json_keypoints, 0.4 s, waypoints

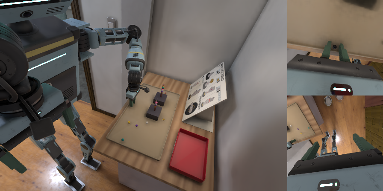R 416 -221 402, 0 0 -100, 0 -100 0, 110. L 327 319 18, 0 -1 -100, 10 -100 1, 26. Base. Camera 655 -287 710, -29 69 -66, 88 46 9
{"right": {"points": [415.8, -220.9, 522.0, 416.1, -155.7, 402.1, 416.1, -285.7, 401.9]}, "left": {"points": [326.9, 320.2, 138.2, 329.3, 296.1, 18.5, 324.8, 341.4, 17.9]}, "base": [0.0, 0.0, 0.000]}

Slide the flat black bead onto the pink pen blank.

{"right": {"points": [416.0, -219.9, 522.4, 416.0, -154.9, 402.4, 416.0, -284.9, 402.4]}, "left": {"points": [326.8, 320.2, 138.2, 328.5, 304.1, 18.4, 325.6, 333.4, 18.0]}, "base": [0.2, 0.0, 0.000]}
